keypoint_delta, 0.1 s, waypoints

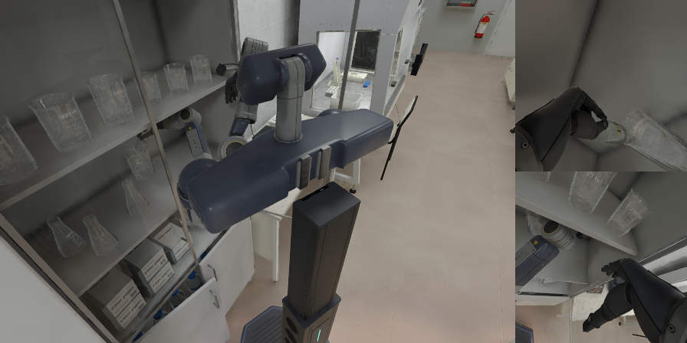R -93 431 926, 0 100 0, -56 0 83, 96, tips 15 -12 123, 21 106 124, 4 106 125, -13 107 122, -28 104 102. L -489 553 940, -67 72 -15, 72 61 -33, 0, tips 15 -40 124, 17 -51 125, 7 -45 63, -10 -42 56, -22 -42 51. Camera 1934, -2 62 78, 100 4 0

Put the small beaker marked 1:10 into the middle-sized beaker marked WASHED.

R499500500 L471497516512508497504504499t504473487i506527485m500500500r500500500l500500500
